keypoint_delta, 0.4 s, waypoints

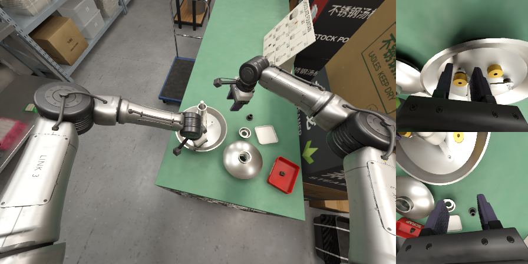R 152 526 391, -19 98 -2, -14 0 99, 52. L 1 625 261, 15 98 11, -57 0 82, 33. Base. Camera 715, 0 90 43, 100 0 0

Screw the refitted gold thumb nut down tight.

R501500500499500500499500500 L526500485442499483495499556 B500500500
